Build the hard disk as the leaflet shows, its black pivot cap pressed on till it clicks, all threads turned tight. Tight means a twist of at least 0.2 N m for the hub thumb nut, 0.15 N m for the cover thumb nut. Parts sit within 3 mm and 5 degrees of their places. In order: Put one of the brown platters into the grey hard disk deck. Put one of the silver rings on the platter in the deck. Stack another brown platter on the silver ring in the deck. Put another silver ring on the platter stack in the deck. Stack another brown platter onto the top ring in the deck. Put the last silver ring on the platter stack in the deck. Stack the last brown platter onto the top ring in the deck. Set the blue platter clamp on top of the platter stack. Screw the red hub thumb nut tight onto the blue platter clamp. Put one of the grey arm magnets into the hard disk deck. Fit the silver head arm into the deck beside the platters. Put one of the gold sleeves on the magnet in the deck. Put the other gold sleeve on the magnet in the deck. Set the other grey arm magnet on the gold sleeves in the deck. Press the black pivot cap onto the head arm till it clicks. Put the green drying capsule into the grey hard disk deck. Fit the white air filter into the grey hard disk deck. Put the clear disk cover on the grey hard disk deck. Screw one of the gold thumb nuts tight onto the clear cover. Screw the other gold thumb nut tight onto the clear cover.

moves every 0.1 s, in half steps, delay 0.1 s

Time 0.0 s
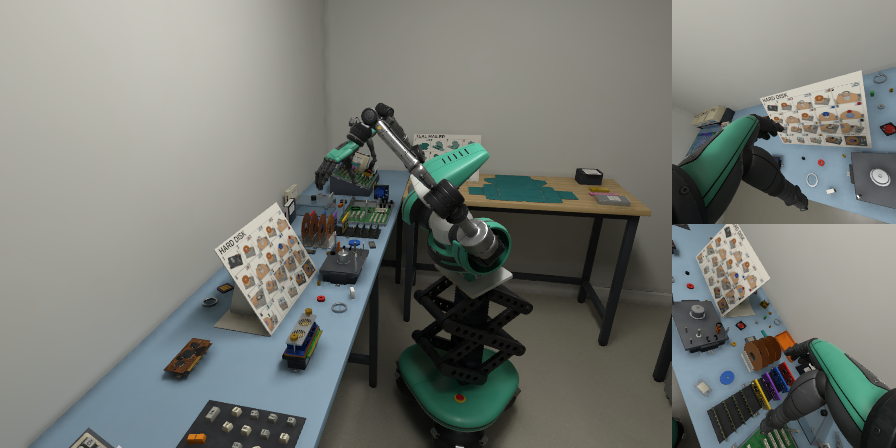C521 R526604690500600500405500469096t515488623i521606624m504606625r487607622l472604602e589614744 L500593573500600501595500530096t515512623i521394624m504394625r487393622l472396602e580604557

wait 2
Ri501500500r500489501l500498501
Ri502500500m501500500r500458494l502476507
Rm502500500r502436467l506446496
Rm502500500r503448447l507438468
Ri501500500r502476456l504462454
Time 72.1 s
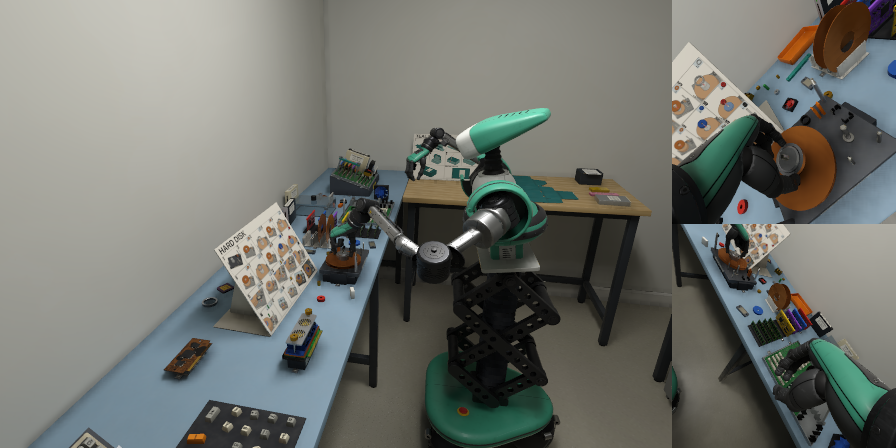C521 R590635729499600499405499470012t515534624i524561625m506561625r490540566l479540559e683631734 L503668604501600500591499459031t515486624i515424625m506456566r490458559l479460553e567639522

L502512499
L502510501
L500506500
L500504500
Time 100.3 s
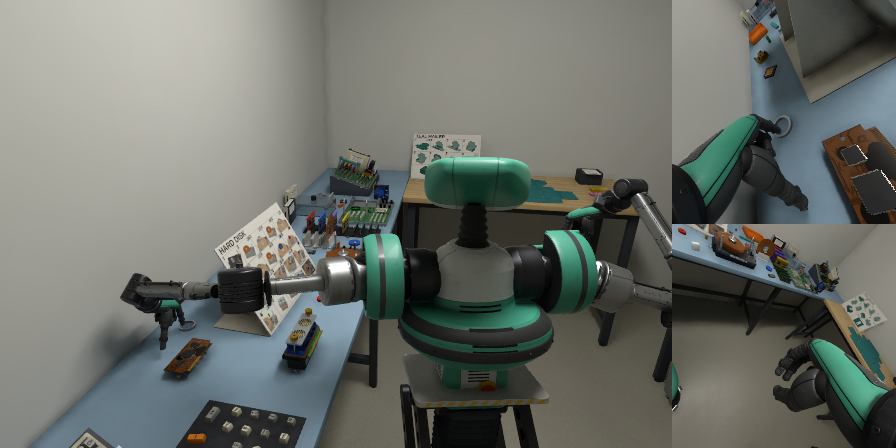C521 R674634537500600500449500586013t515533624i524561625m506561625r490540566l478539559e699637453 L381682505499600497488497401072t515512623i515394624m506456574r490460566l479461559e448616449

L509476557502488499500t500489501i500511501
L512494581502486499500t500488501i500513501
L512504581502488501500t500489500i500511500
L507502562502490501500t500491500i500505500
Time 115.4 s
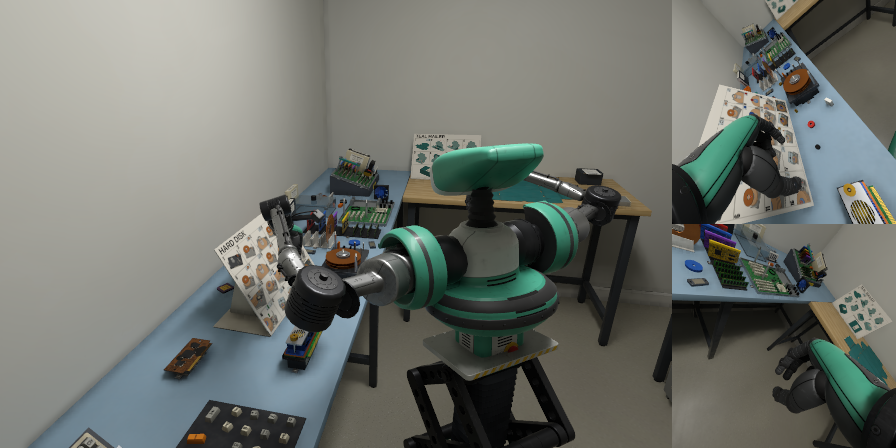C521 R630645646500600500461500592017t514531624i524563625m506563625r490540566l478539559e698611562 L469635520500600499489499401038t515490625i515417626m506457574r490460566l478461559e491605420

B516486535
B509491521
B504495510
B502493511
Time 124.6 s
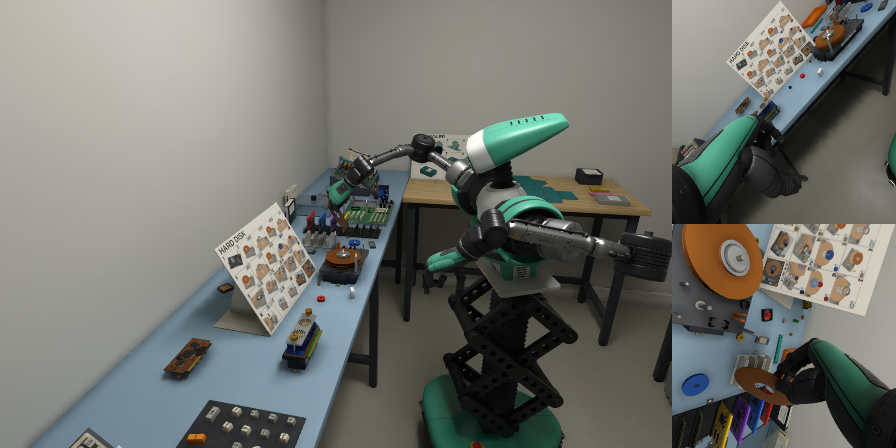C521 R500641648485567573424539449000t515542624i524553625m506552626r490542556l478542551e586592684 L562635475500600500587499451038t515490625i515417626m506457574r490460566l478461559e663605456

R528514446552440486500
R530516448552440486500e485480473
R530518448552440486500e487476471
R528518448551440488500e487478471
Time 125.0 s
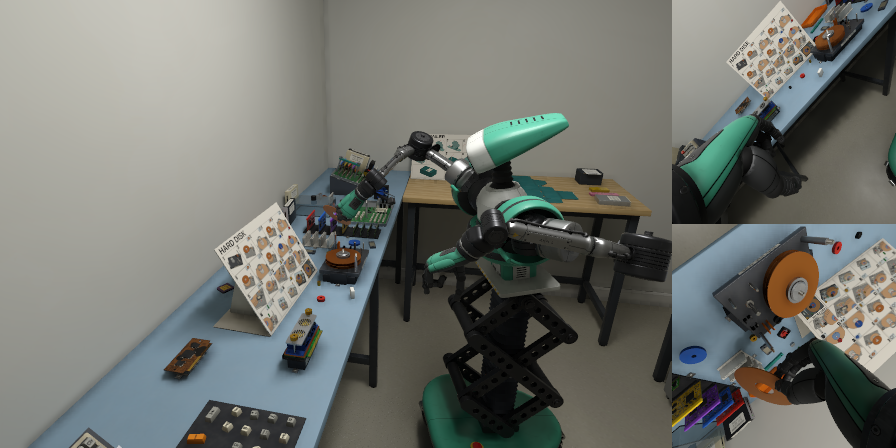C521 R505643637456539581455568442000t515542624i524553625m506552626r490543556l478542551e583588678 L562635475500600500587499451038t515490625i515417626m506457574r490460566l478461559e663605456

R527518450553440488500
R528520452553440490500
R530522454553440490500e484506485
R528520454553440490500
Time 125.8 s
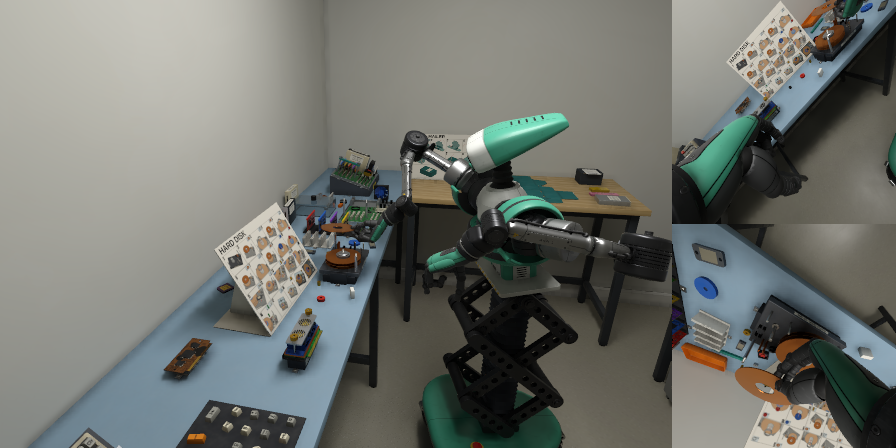C521 R515651613405502531499600492000t515542624i524553625m506552625r490543556l478542551e576586669 L562635475500600500587499451038t515490625i515417626m506457574r490460566l478461559e663605456

R525540436511490499500
R516534459
R509524482
R502512499
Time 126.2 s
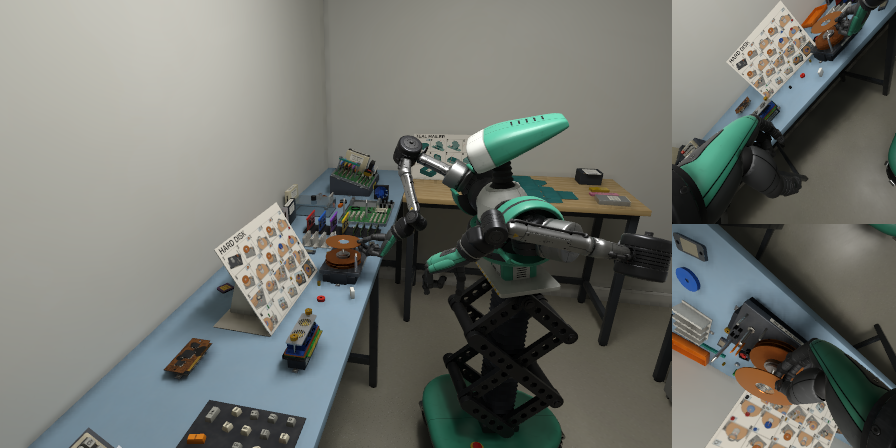C521 R520659601403500524501600500000t515542624i524553625m506552625r490543556l478542551e568589656 L562635475500600500587499451038t515490625i515417626m506457574r490460566l478461559e663605456

hold
hold
R500498500500498500500t506540475i495481490m497476484
hold
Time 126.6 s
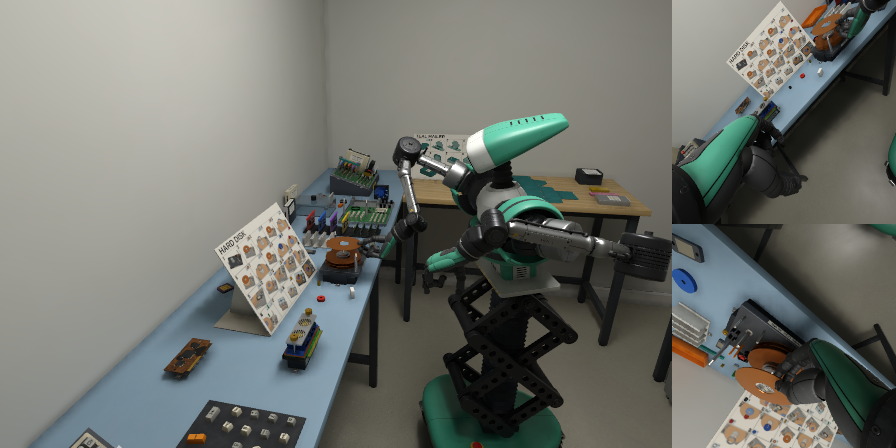C521 R520660601403501524501600500000t515542624i524553625m506552625r490543556l478542551e567589655 L562635475500600500587500451038t515490625i515417626m506457574r490460566l478461559e663605456

hold
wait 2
R498506499500502494500
R496510499500502485500
R496514499502502480500
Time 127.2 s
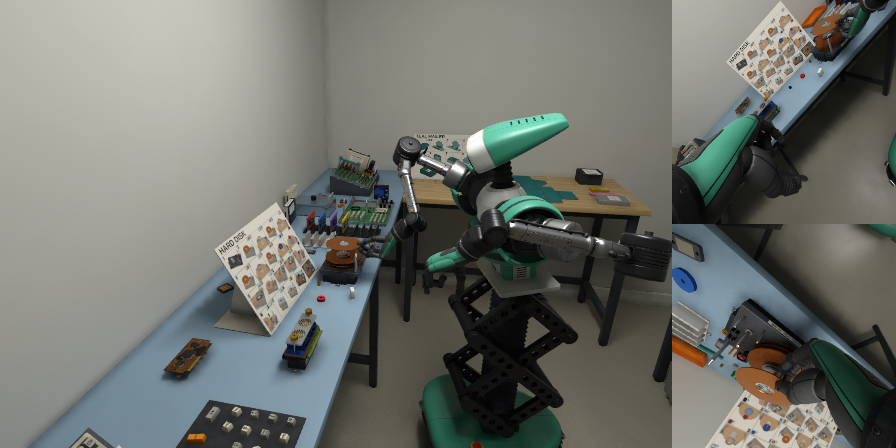C521 R520661601403502524502600500000t515542624i524553625m507552625r490543556l478542551e567590656 L562635475500600500587500451038t515490625i515417626m506457574r490460566l478461559e663605456

R497514497500500479500
R496512499500500485500
R498508499499500489500
R498504499497500489500i496482491
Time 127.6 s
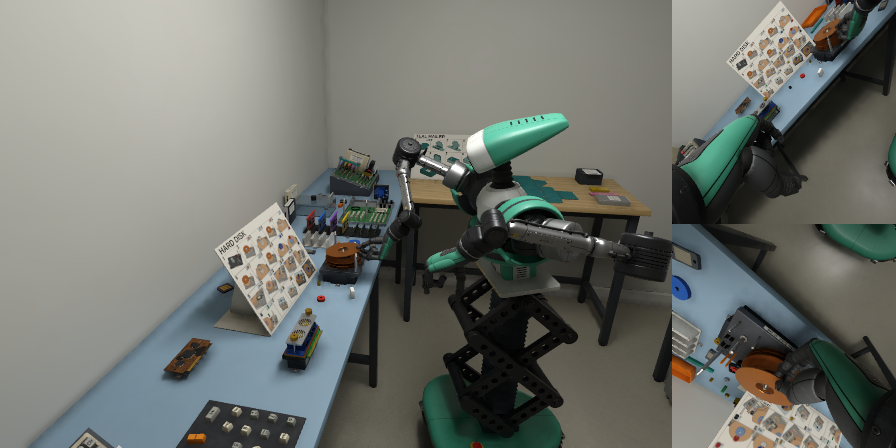C521 R519664601404515524516599500000t515542624i524553625m507552625r490543556l478542551e567591657 L562635475500600500587500451038t515490625i515417626m506457574r490460566l478461559e663605456

R498500501497500482500
R498498501495500476500
R498498501492500469500i497480490
R498498501491500466500
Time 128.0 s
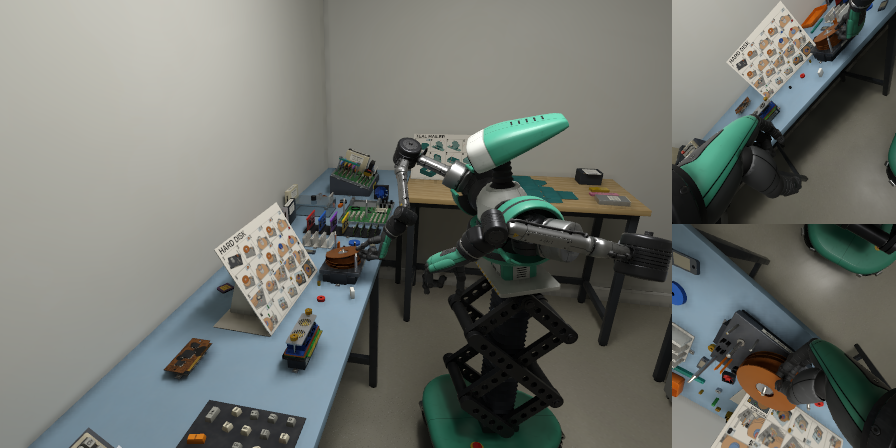C521 R518665601407528524529596498000t515542624i521554625m507551625r490543556l478542551e568591659 L562635475500600500587500451038t515490625i515417626m506457574r490460566l478461559e663605456

R498500501492500469500
R498502501493500475500t504540476i495481491
R498502501495500480500
Rm497475482
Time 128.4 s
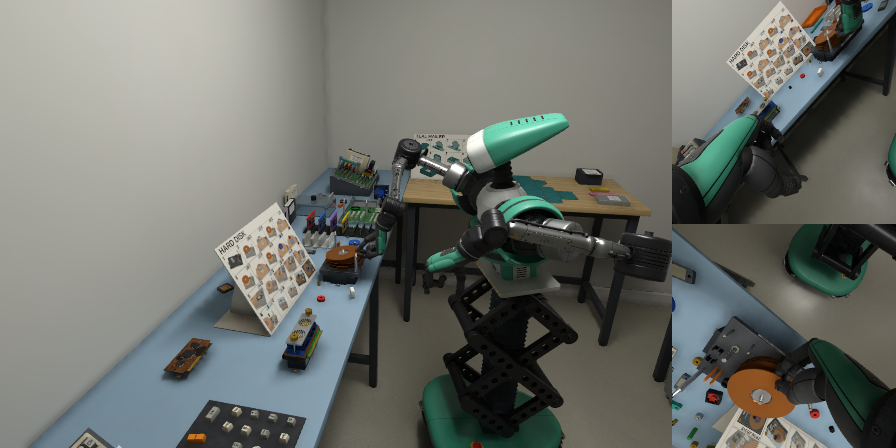C521 R518666601416550521549587492000t516543624i525553625m507552626r490543556l478542551e569593663 L562635475500600500587500451038t515490625i515417626m506457574r490460566l478461559e663605456

R500500500
hold
hold
R500500500496500499500t503530484i496485493m498480487
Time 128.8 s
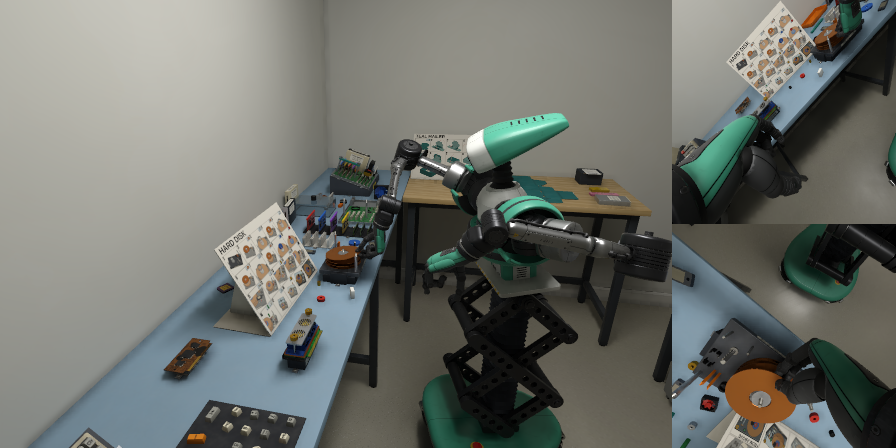C521 R518666601418553521553584491000t515543624i524554626m506552626r490543556l478542551e569593663 L562635475500600500587500451038t515490625i515417626m506457574r490460566l478461559e663605456

R500498500494500500500t501511496i499495498m499493496
R502496501494500500500t500499500i500501500m500501500
R504496501496500501500t500499500i500501500m500501500e507492506
R507494498t500498500i500502500m500501500
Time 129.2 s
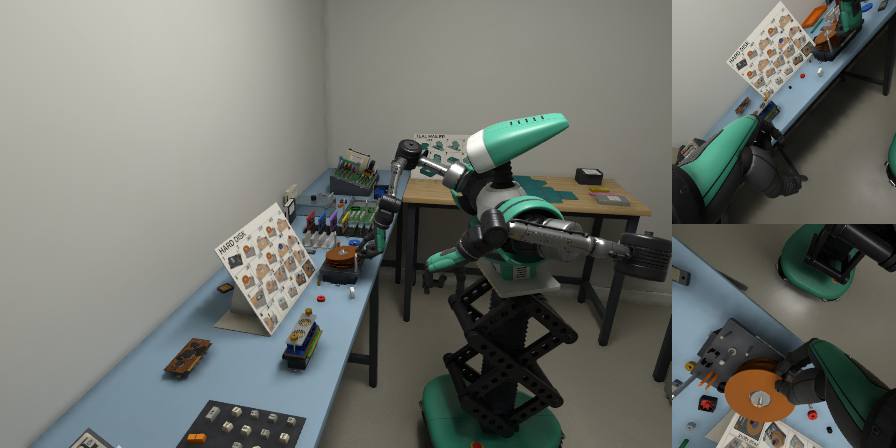C521 R519666601418554519553584488000t515541624i525555626m506554627r490543556l478542551e570594665 L562635475500600500587500451038t515490625i515417626m506457574r490460566l478461559e663605456

R513492498t500498499m500501499
R523494494t500495500i500505500m500506499r500499501l500499501
R529494492t500493500i499506499m500507498r500499502
R534490491t500495501i499503500m500505499r500498506l500498505
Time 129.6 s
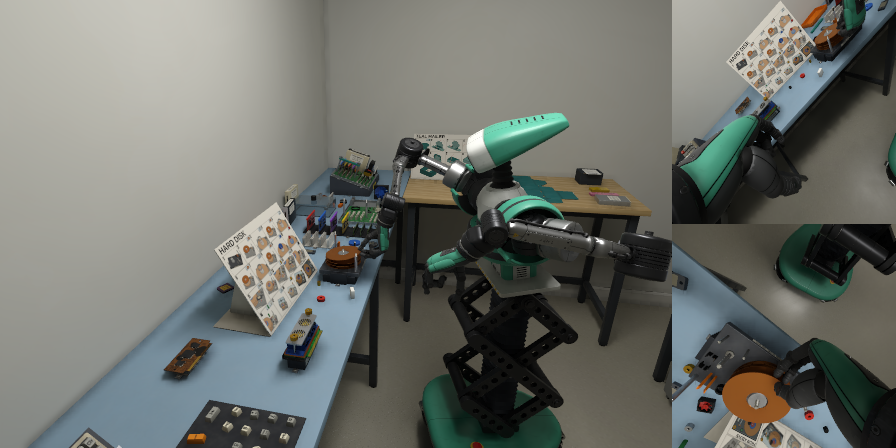C521 R522665600418554519553584488006t515537624i524559626m506558626r490543556l478541551e571592665 L562635475500600500587499451038t515490625i515417626m506457574r490460566l478461559e663605456

R533488493m500501500r500499504l500499504
R531486494i500499500r500497505l501498504
R529488494m500499500r500498504l501499504
R518492495l501500504
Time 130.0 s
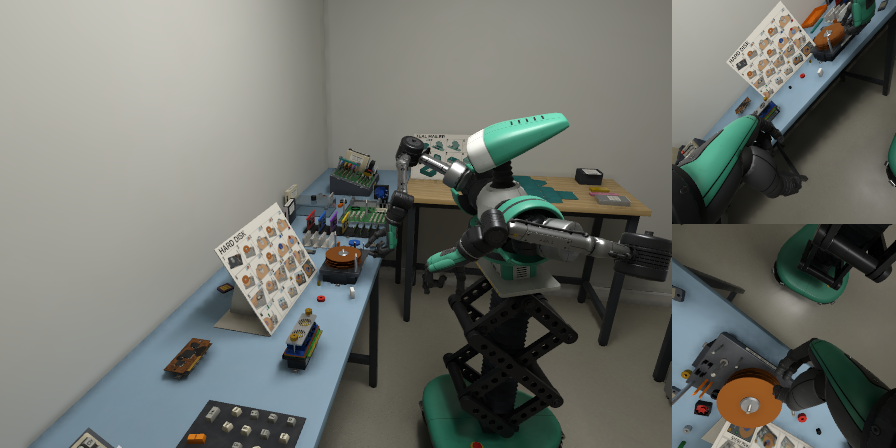C521 R529662598418554519552584488012t515533625i524560626m506561626r490540562l478539556e572590665 L562635475500600500587500451038t515490625i515417626m506457574r490460566l478461559e663605456

hold
R500500500r500501501
Rr500501501
hold
Rt500495501i500507502m500497497
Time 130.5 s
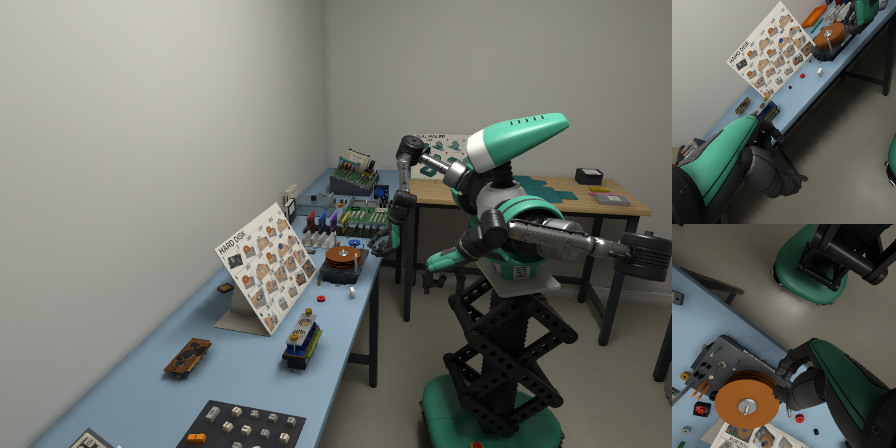C521 R530662598418554519553584488012t515533625i524560625m506560625r490540565l479539560e572590665 L562635475500600500587500451038t515490625i515417626m506457574r490460566l478461559e663605456

Rt499482502i498522503m499486485
Rt500466501i498535501m499481466r500500501
Rt500461498i494536497m500487457
Rt501471496i495525495m501497466
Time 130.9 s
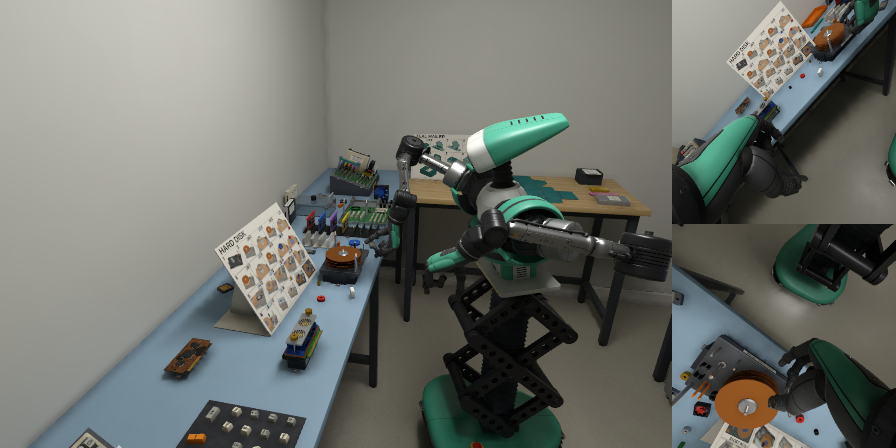C521 R530662598418554519553584488041t515510627i522588628m505543600r490540566l479539560e572590665 L562635475500600500587500451038t515490625i515417626m506457574r490460566l478461559e663605456

Ri494512496
hold
Ri498503499
hold
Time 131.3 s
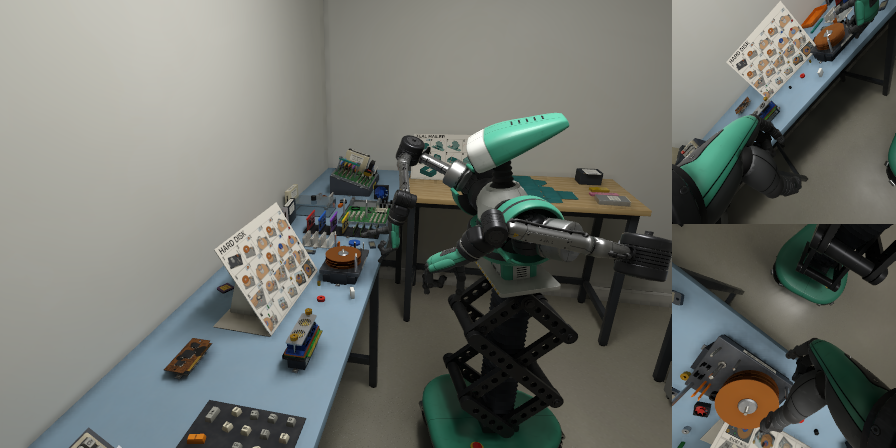C521 R530662598418554519553584488070t515488623i516603625m506543575r490540566l479539560e572590665 L562635475500600500587500451038t515490625i515417626m506457574r490460566l478461559e663605456

hold
hold
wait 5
R497484510487514496500t500510501i500496501
R494468521473528492500t500516502i500491502
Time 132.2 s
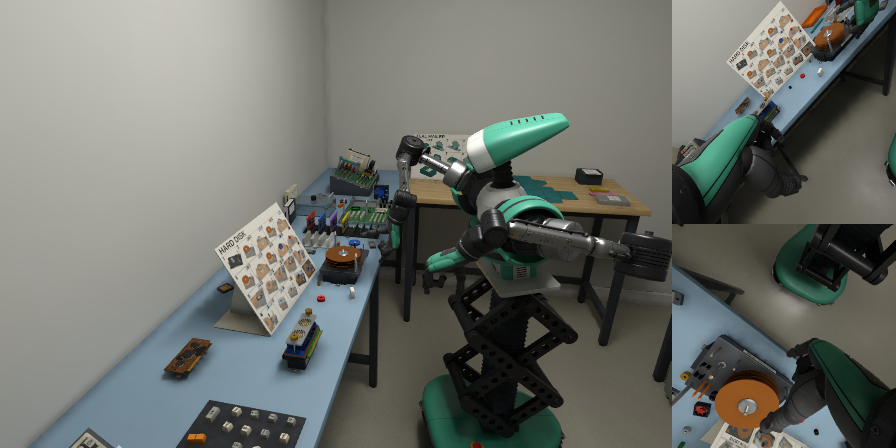C521 R530662598418554519553584488071t515488623i515606624m506543575r490540566l479539560e572590665 L562635475500600500587500451038t515490625i515417626m506457574r490460566l478461559e663605456

R490462543460542488500t500516501i500489501e546514572
R487464561451552488500t500507500i500487500e559526584
R483474572450560486500t500505500i500489500e566538588
R482484578451562484500t500507500i500496500m500500499e568540576
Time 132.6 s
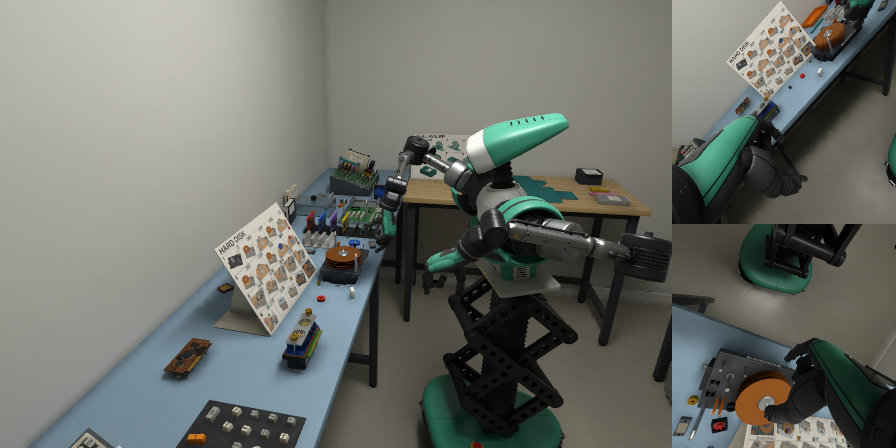C521 R529655606429566524549572451049t516504624i516593625m506543575r490540566l479539560e581593679 L562635475500600500587500451038t515490625i515417626m506457574r490460566l478461559e663605456

R479494579455564483500t500520499i500485500m500500497r500501498l500500498
R479498579457566483500t500504500i500496500m500500499r500501500l500499500
R479506579459568482500t500496500i499500500m500500501
R480510582463570483500r500500501l500500501
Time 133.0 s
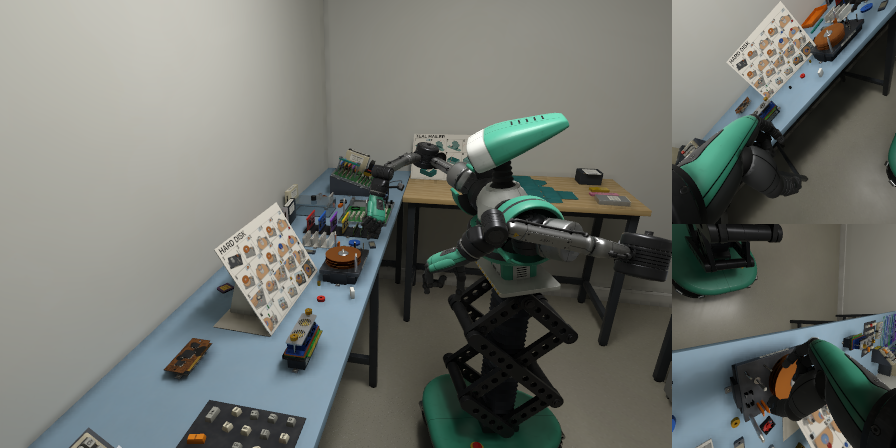C521 R526654623451583527523543413029t515518624i515579626m506543573r490541565l479539559e594602693 L562635475500600500587500451038t515490625i515417626m506457574r490460566l478461559e663605456

R480514582465572484500i500504500
R480518582467572484500
R480524584471572485500
R480528584473574486500
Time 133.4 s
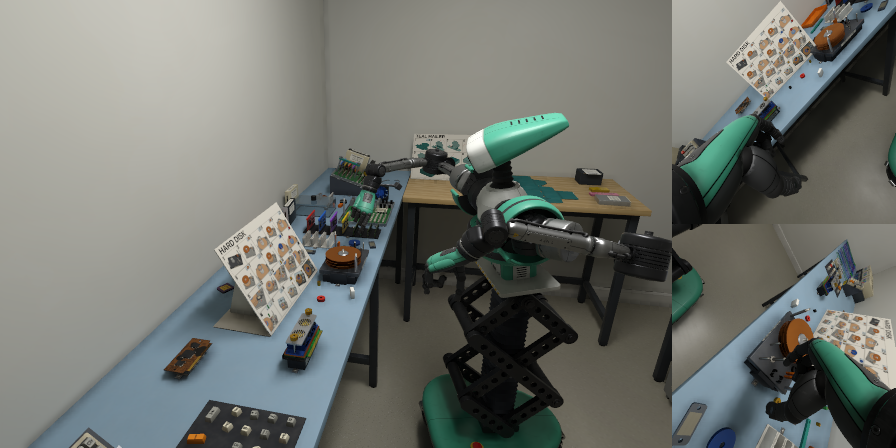C521 R522657640476594522476517404041t515508624i515586626m506543575r490541566l479539560e606610700 L562635475500600500587500451038t515490625i515417626m506457574r490460566l478461559e663605456

R482534584474576488500
R482540584476576491500
R484550585479576492500
R486558577483574495500
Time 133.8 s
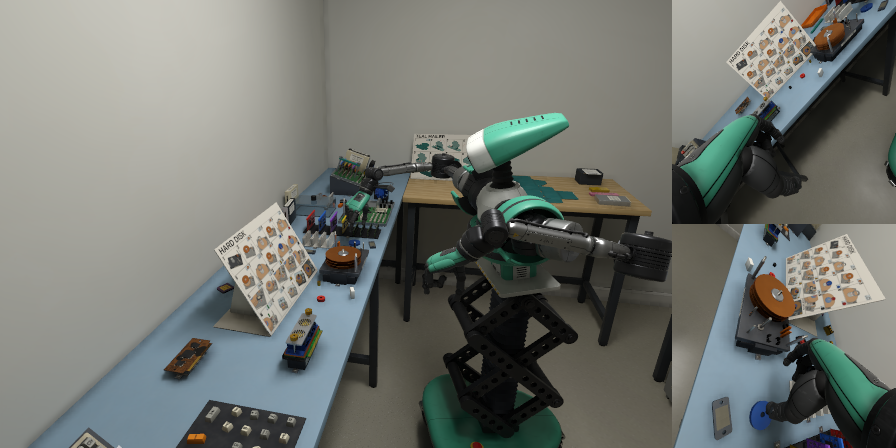C521 R519665658495599510429504429041t515508624i515586626m506543575r490541566l479539560e615616703 L562635475500600500587500451038t515490625i515417626m506457574r490460566l478461559e663605456

R490558557486564498500
R494552536490550499500
R497534516496528501500
R499518502
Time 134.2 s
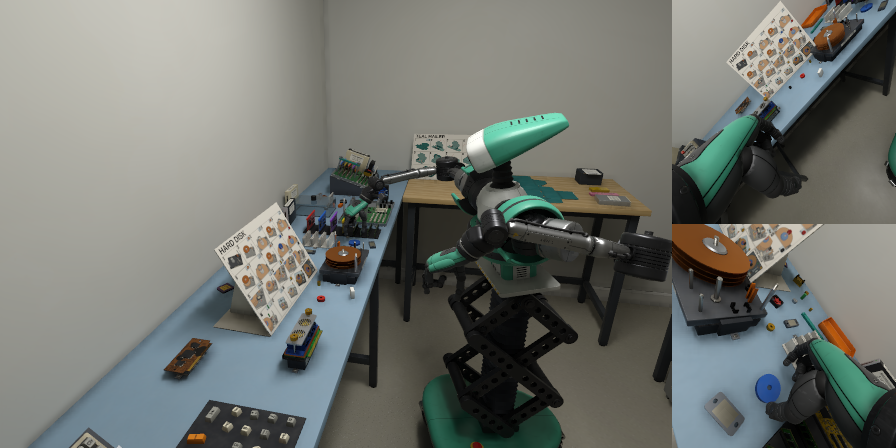C521 R517677671501600500405500470041t515508624i515586626m506543575r490541566l479539560e620619704 L562635475500600500587500451038t515490625i515417626m506457574r490460566l478461559e663605456

R499506498
hold
hold
hold
hold
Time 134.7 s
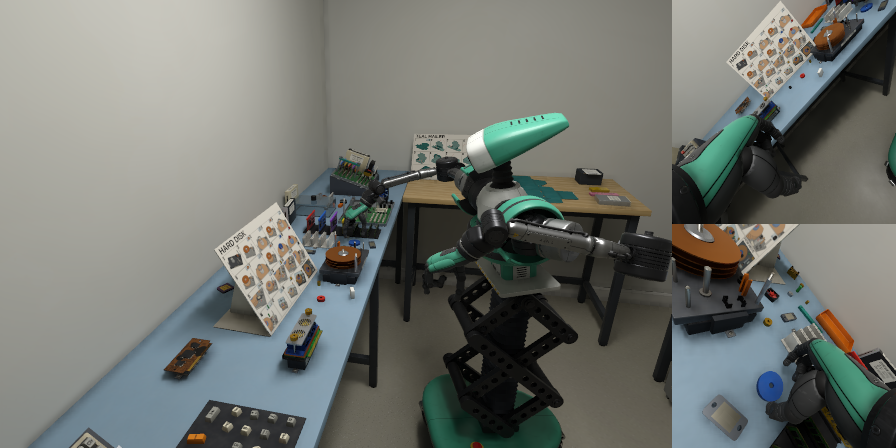C521 R517679671500600500404500473041t515508624i515586626m506543575r490541566l479539560e620619704 L562635475500600500587500451038t515490625i515417626m506457574r490460566l478461559e663605456

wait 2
R500522500
R500542500
R500544500500498500500
R500530500
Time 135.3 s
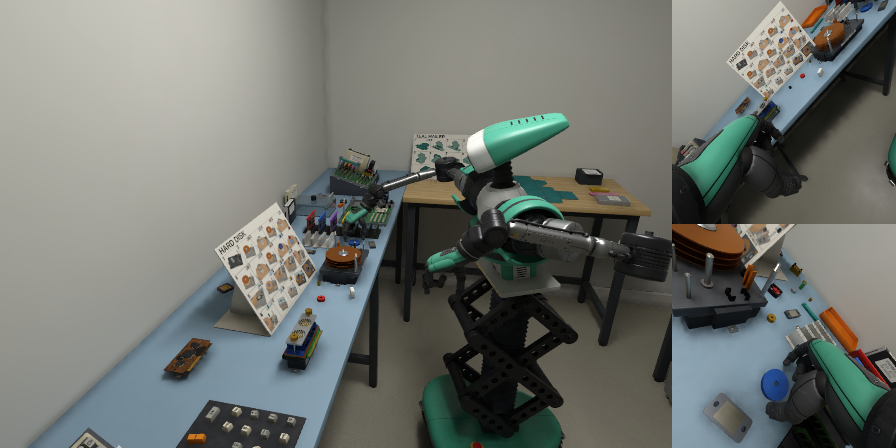C521 R517685671500600500404500473041t515508624i515586626m506543575r490541566l479539560e619619704 L562635475500600500587500451038t515490625i515417626m506457574r490460566l478461559e663605456

R500516500
hold
hold
hold
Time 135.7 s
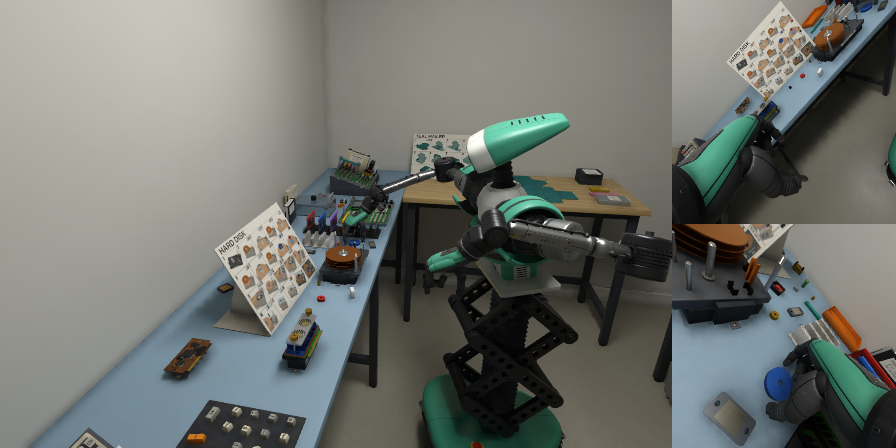C521 R516687671500600500404499472041t515508624i515585626m506543575r490541566l479539560e618620703 L562635475500600500587500451038t515490625i515417626m506457574r490460566l478461559e663605456

R502504501t500504500i500498500
R502502501t500506500i500495500
Ri500495500
Rt500505500
Rt500504500i500495500
Ri500495500
Rt500504500i500495500
Rt500504500i500495500
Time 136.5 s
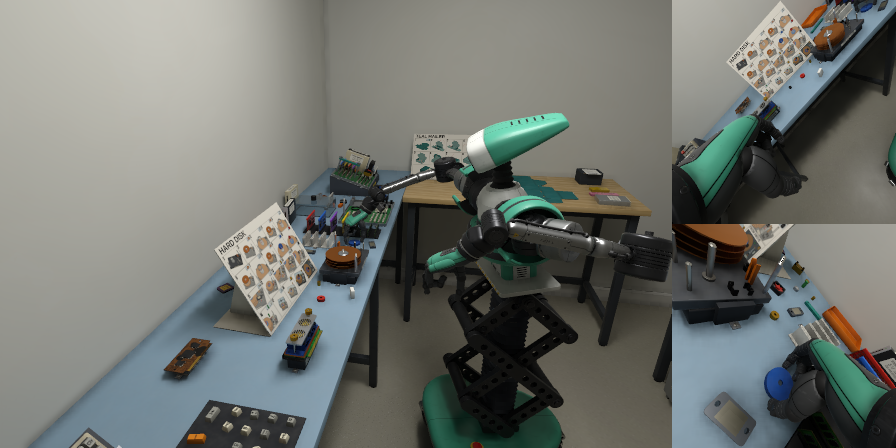C521 R516687671500600500404500472033t515514624i515580626m506543575r490541566l479539560e618620703 L562635475500600500587500451038t515490625i515417626m506457574r490460566l478461559e663605456

Rt500504500i500495500
Rt500499500i500498500
Rt501504500i501496500m500500499r500500499l500500499
Rt501506499i501494499m500500497r500500497l501500497
Ri501493499
Rt500506499m500500497r500500497
Rm500500497r500500497l500500498
hold
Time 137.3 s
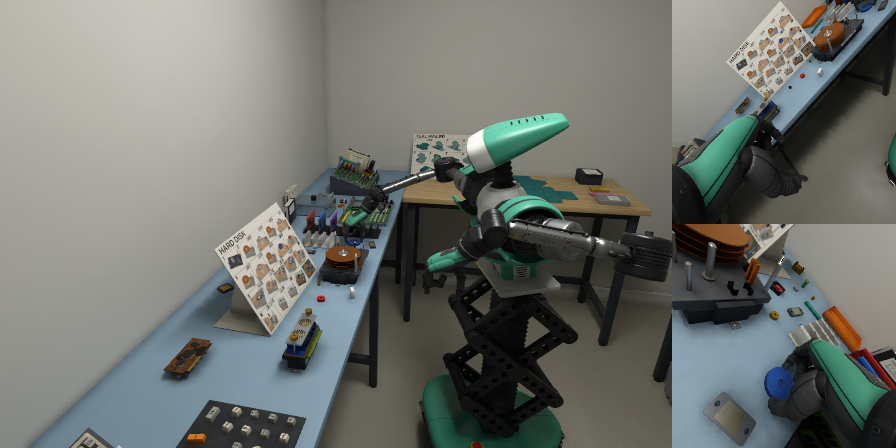C521 R516687671500600500404499472030t515515624i515577625m506543571r490541563l479539557e618620703 L562635475500600500587500451038t515490625i515417626m506457574r490460566l478461559e663605456

Rt500506500m500500497r499500497l500501498
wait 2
R500490500m500501498r500501499l500501499
R500474500
R498446493
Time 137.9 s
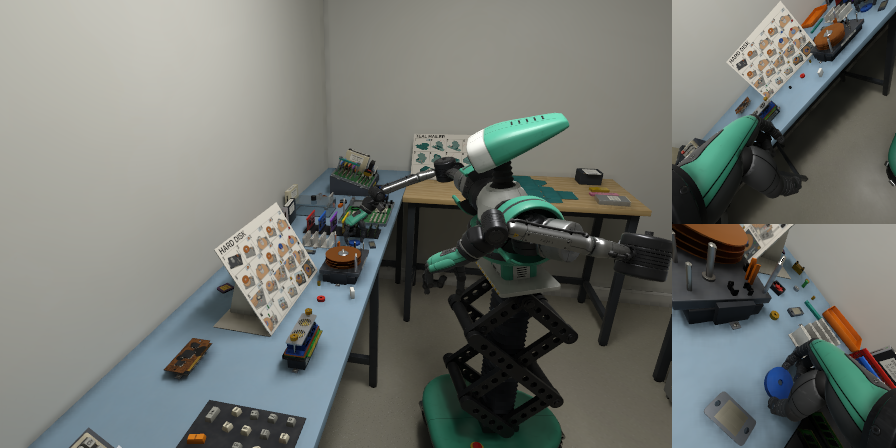C521 R516687671500600500404500472030t515515624i515577625m506544567r490541559l478540554e618620703 L562635475500600500587500451038t515490625i515417626m506457574r490460566l478461559e663605456

R497424482
R491408458
R488406432
R484416412
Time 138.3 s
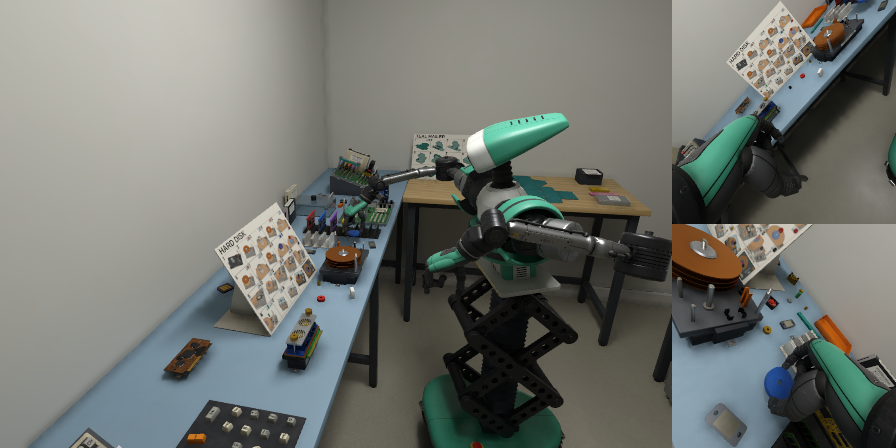C521 R516672667500600500404500472031t515515624i515577625m506544566r490541559l478541554e618618703 L562635475500600500587500451038t515490625i515417626m506457574r490460566l478461559e663605456

R480434396e438470484
R478452388e428464477
R478464383e422464469
R479480379e420464458
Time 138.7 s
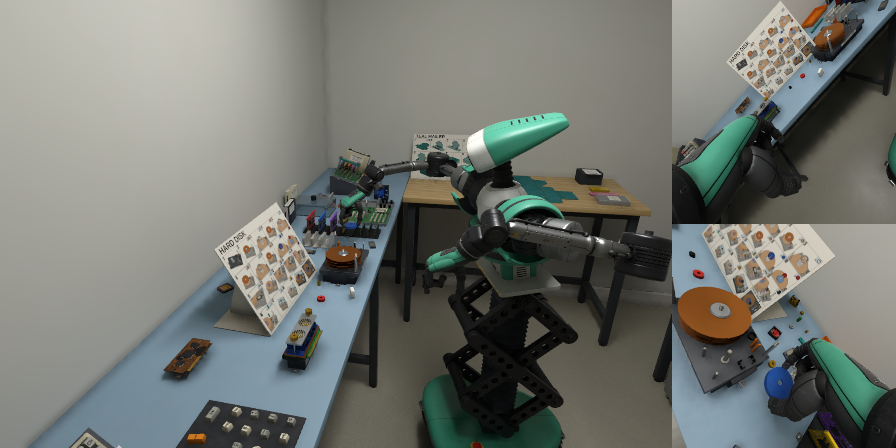C521 R511657646500600500404500472031t515515624i515577625m506544566r490541559l478541554e606612700 L562635475500600500587499451038t515490625i515417626m506457574r490460566l478461559e663604456

R477488377
R477500379
R478510383
R484520404
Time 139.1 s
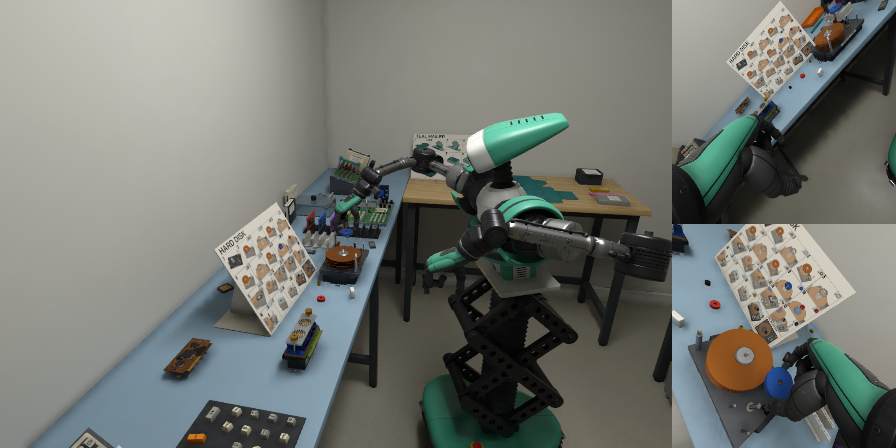C521 R507655619500600500404500473030t515515624i515577625m506544566r490541559l478541554e588605690 L562635475500600500587499451038t515490625i515417626m506457574r490460566l478461559e663605456

R488526432e455496456
R495522467e479494477
R498514491e492502491
R502506501e501502502
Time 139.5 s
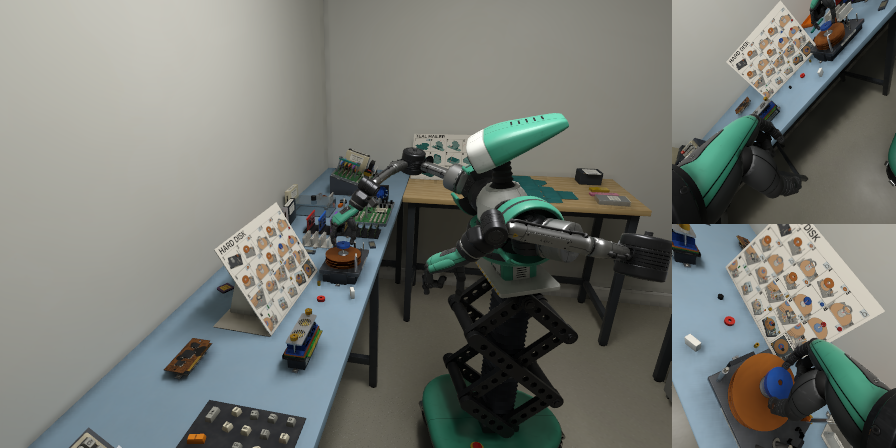C521 R504659604500600500404500473030t515515624i515577625m506544566r490541559l478541554e577604680 L562635475500600500587499451038t515490625i515417626m506457574r490460566l478461559e663605456

hold
hold
hold
hold
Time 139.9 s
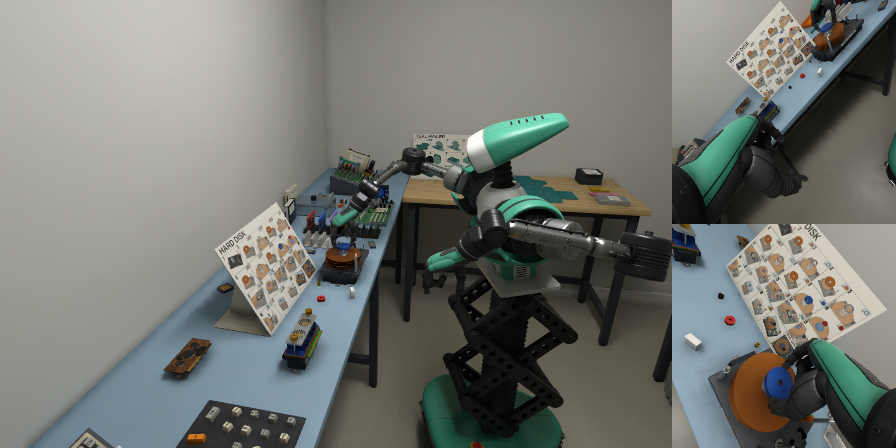C521 R504660604500600500404500473030t515515624i515577625m506544566r490541559l478541554e578604680 L562635475500600500587499451038t515490625i515417626m506457574r490460566l478461559e663605456

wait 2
R500502500
R498506499502502499500
R498506499
R500506500
R500504500
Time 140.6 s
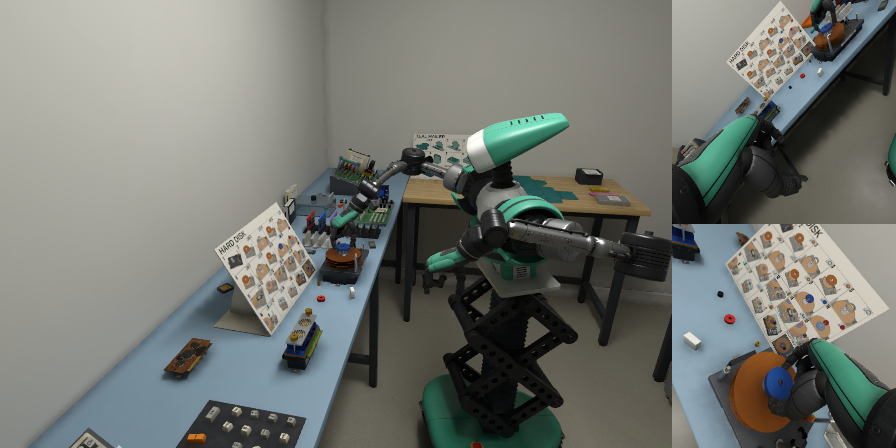C521 R504661604500600501404501473030t515515624i515577625m506544566r490541559l478541554e577604680 L562635475500600500587500451038t515490625i515417626m506457574r490460566l478461559e663605456

R500504500
R500504500
R500508500
R500508500
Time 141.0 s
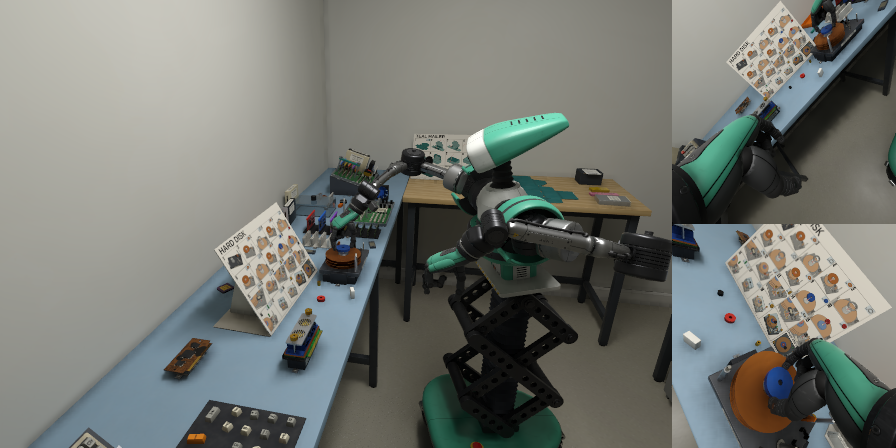C521 R504662604500600501404501473030t515515624i515577625m506544566r490541559l478541554e577605680 L562635475500600500587500451038t515490625i515417626m506457574r490460566l478461559e663605456

R500508500
R502510501t501506499
R502510501
R499510502
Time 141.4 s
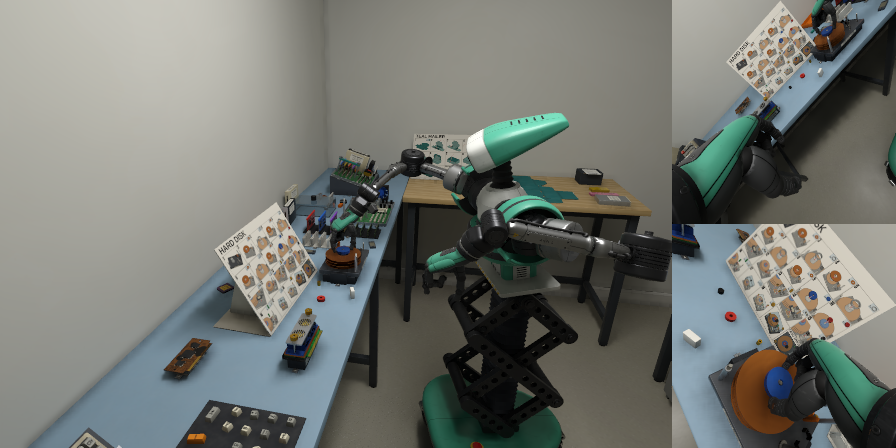C521 R504665604500600501404501473030t515515624i515577625m506544566r490541559l478541554e577606680 L562635475500600500587500451038t515490625i515417626m506457574r490460566l478461559e663605456

R500510500
R500508500
hold
R500498500
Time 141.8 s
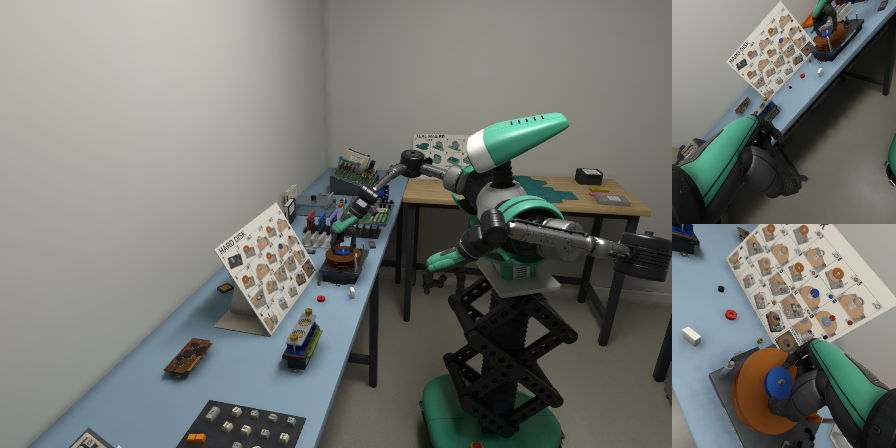C521 R504666604500600501404500473030t515515624i515577625m506544566r490541559l478541554e576606680 L562635475500600500587500451038t515490625i515417626m506457574r490460566l478461559e663605456

hold
R500500500
hold
hold
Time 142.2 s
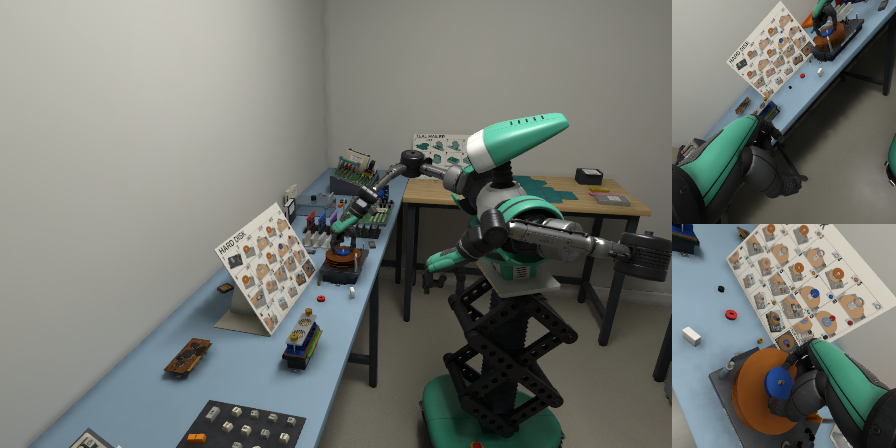C521 R504666604500600501404500473030t515515624i515577625m506544566r490541559l478541554e576606680 L562635475500600500587500451038t515490625i515417626m506457574r490460566l478461559e663605456

hold
Rt500503500i500497500
Rt500501500i500500501
Rt500499500i500501500
Rt500498500i500502500
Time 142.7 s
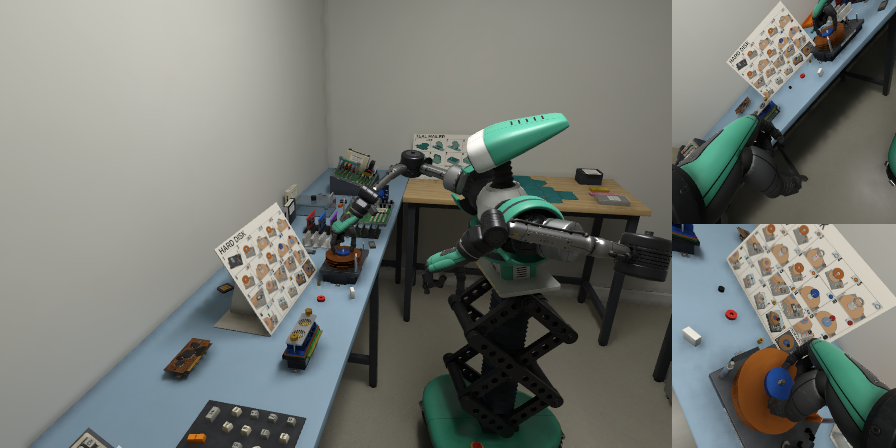C521 R504666604500600501404500473031t515515624i515578626m506544566r490541559l478541554e576606680 L562635475500600500587500451038t515490625i515417626m506457574r490460566l478461559e663605456

Rt500498500i500502500
Rt500497500i500503500
Rt500497500i500505500
hold
Ri500504500
